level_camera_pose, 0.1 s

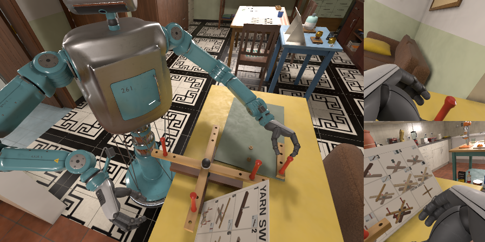R -141 538 194, 76 64 7, 8 0 -100, 39, tips 15 20 124, 21 74 125, 4 74 125. L 380 574 407, -17 41 -90, -98 0 19, 40, tips 15 -19 125, 21 -74 126, 4 -74 126. Base. Camera 678, -3 69 72, 100 4 0
R465634298576564507508500400039t500500500i500500500m500500500 L595644352483541410402500519040t500500500i500500500m500500500 B500500500

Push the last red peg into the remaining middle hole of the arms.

R465634298577564507508500400039 L596647352484541410402500518039t501500500m499500500
